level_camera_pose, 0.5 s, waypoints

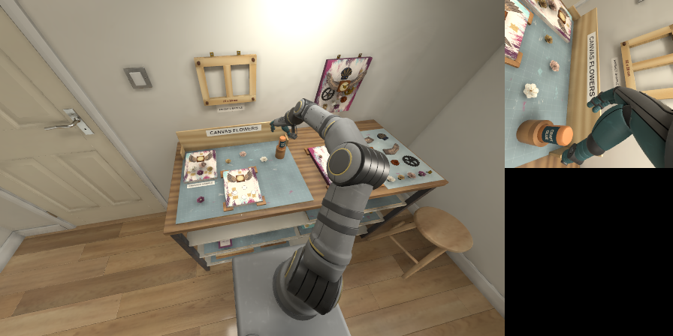R 135 482 649, 23 92 33, -83 1 56, 74, tips 13 -4 104, 18 82 105, 3 83 105. Base. Camera 1493, 0 75 66, 100 0 0
R534621412523592533417501556074t500500500i500500500m500500500 B500500500

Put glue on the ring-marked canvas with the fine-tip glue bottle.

R537635416523592533417501556048t500513500i500488500m500487500
